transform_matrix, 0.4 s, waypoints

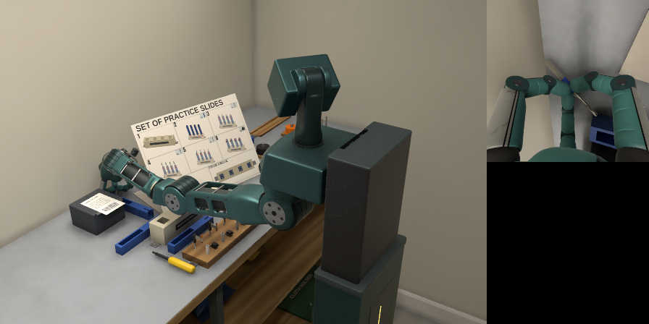R 811 -72 11, 36 -23 -91, -77 48 -42, 3, tips 0 -5 133, 11 6 137, -10 6 137. Base. Camera -495 912 922, 54 -70 -46, -80 -60 -2
matrix: -0.528 -0.771 0.356 0.811 -0.849 0.477 -0.226 -0.072 0.004 -0.422 -0.907 0.011; gripper: 0.003; thumb: 0.000 -0.005 0.133; index: 0.011 0.006 0.137; middle: -0.010 0.006 0.137
base: 0.000 0.000 0.000

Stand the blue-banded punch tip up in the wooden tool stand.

matrix: -0.529 -0.769 0.358 0.810 -0.849 0.477 -0.229 -0.072 0.005 -0.425 -0.905 0.057; gripper: 0.000; thumb: 0.000 -0.004 0.133; index: 0.003 0.002 0.131; middle: -0.002 0.001 0.131
